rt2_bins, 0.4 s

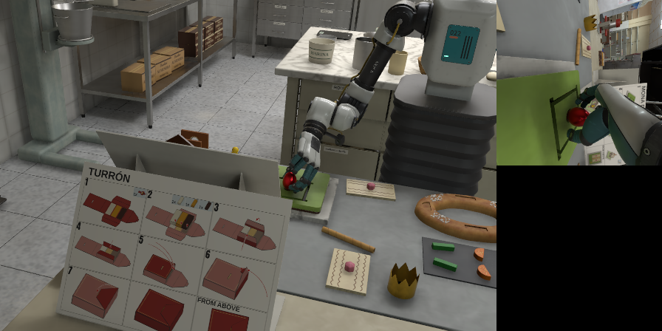R 492 -358 57, 38 -51 -78, 81 59 1, 53, tips 15 13 125, 24 81 126, 6 81 125, -10 40 62, -22 40 56. Base. Camera 1674 -39 730, -83 -31 -46, -38 92 5

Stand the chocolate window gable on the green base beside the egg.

0 125 131 141 128 128 128 117 128 129 128 128 128 128 128 128 128 128 128 129 128 128 130 128 128 128
